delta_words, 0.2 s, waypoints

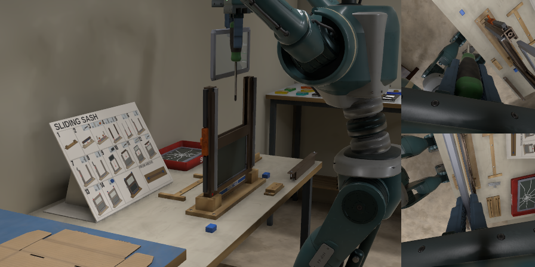R 92 53 1634, 0 100 2, -89 0 45, 9. L 91 72 1418, 0 100 0, -15 0 99, 29. Base. Camera 558, 0 21 98, 100 0 0

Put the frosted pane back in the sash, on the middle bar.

R left 1 down 6 close 9 L right 0 close 29
